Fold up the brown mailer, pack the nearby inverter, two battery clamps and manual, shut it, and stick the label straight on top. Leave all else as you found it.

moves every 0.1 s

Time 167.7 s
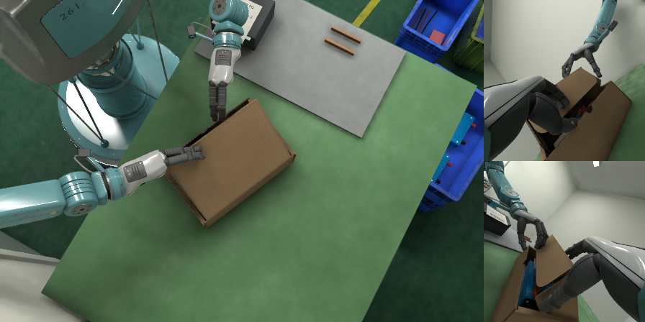C578 R466813314555581520576442527096t516488623i522607624m504607625e361754282 L487823346497567426502574567031t515476624i521430625m505430625e499792467

Ri500499500
Lm499499500
hold
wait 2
Lm499500501
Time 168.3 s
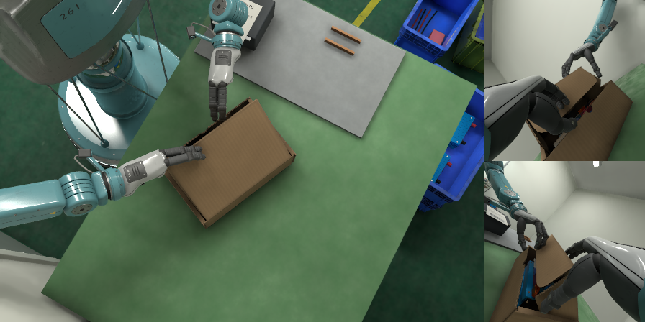C578 R466813314555581520576442527096t516488623i522605624m504607625e361754282 L487823346497567426502574567031t515476624i521430625m504429625e498793467

hold
hold
hold
hold
Lm500501500
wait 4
Lm500500499
hold
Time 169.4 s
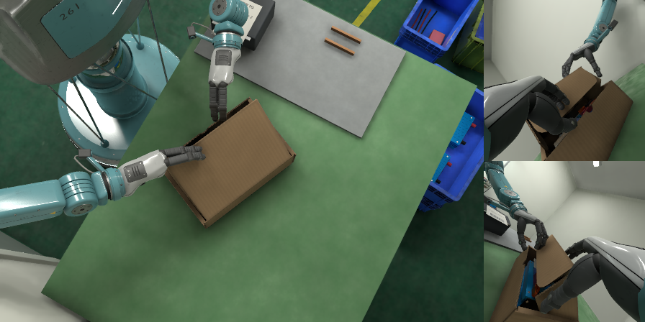C578 R466813314555581520576442527096t516488623i522605624m504607625e361754282 L487823346498567426502574567031t515476624i521430625m504431625e498793467

hold
Lm500499500
hold
Lm500499501
hold
hold
Ri499500500 Lm500498501
hold
hold
hold
hold
Ri501500500
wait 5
Lm499498501
hold
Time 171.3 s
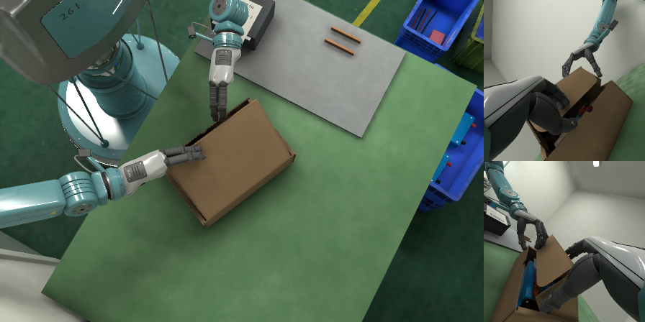C578 R466813314555581520576442527096t516488623i521606624m504607625e361754282 L487823346498567426502574567031t515476624i521430625m504430625e498793467

hold
Lm500498501
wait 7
R497505503499500501500 L500506501502500500500
R495509505499500503500 L499511503503500500500
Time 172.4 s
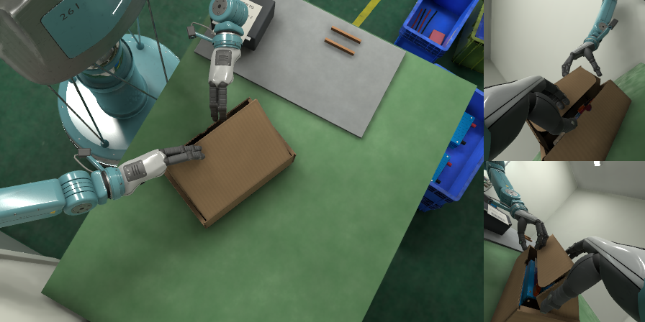C578 R466814315554582519577443527096t516488623i521607623m504606625e361755282 L487824347498568427502573568031t515476624i521430625m504429626e498793467

R493512506499500503500i500499500 L499512503504500500500m500498500
R493512506499499503500 L499511502505500500500e507495497
R493512505499500503500i500496501 L499509502504500500500m500499500e506496498
R493512505499500503500i500493502 L499506502503500500500e502498500
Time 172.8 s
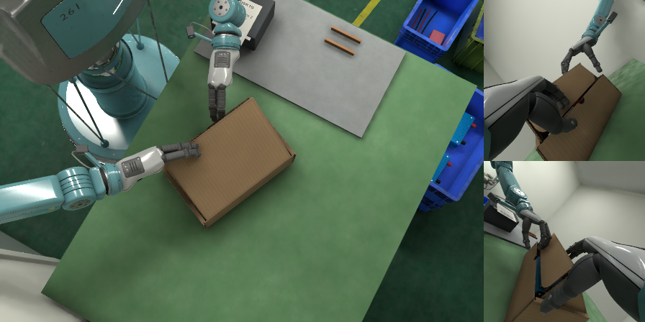C578 R463819317551584518579446528096t516488623i521609622m504607625e359758283 L486829348498572431502569572031t515476624i521430625m504430625e500791467

R492514505499500503500i500491503 L498503503e500500502
R494513504499500503500i500489504 L498502503e499500503
R496509502i501487504 L499501502e499500502
Ri501486504 Lm499497500
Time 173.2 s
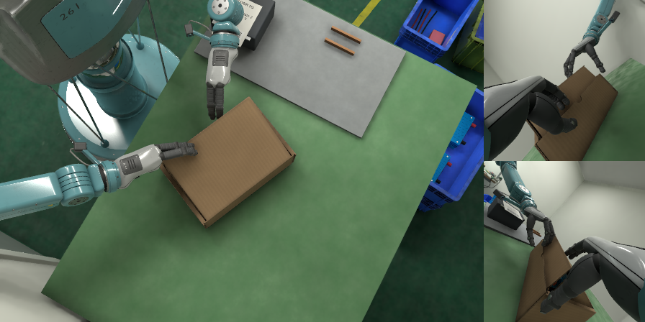C578 R461822319549586518581448529096t516488623i520604625m504607625e357761285 L485830350498573431502569573030t515476624i521430625m505431625e499792468

Ri501487503
hold
Ri501489502 Lm499495501
hold
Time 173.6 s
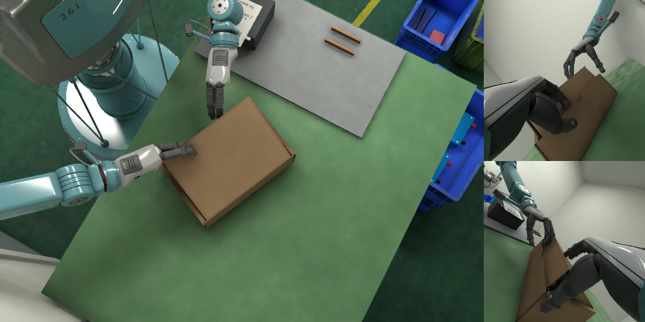C578 R461822319549586518581448529096t516488623i521599626m504607625e357762285 L485830350497573432502569573030t515476624i521430625m504432624e499792468

Lm499494502
Ri500491502
Ri500491502 Lm499494502
Lm499494501
Ri500493501 Lm499494501
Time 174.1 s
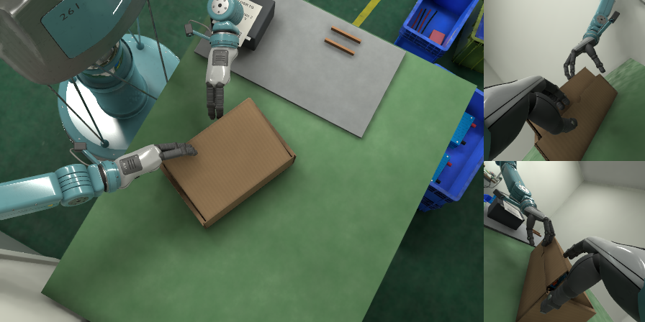C578 R461822319549586518581448529096t516488623i521597626m504607625e357762285 L485830350497573431502569573031t515476624i521430625m504431625e499792468

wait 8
Lm500495501
hold
hold
hold
Lm499496501
hold
hold
hold
hold
hold
hold
hold
Lm500496500
hold
hold
Lm500496501
hold
hold
Lm499497501
hold
hold
hold
hold
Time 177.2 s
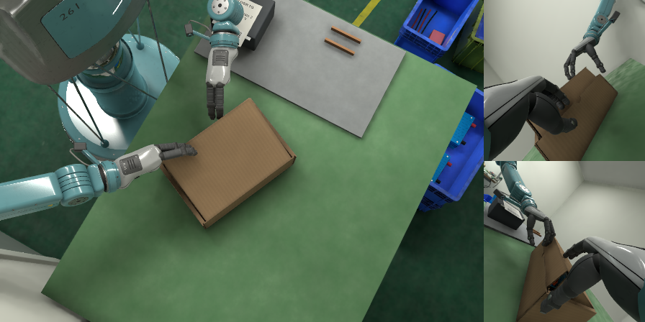C578 R461822319549586517581448529096t516488623i521596626m504607625e357762285 L485830350498573431502569573031t515476624i521430625m504430625e499792468

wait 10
Ri501495501
hold
R498506500499500502500 L501493508
R497512502499500503500 L502484523m499497501
R497516504499501503500 L508475526501501500500m500501500
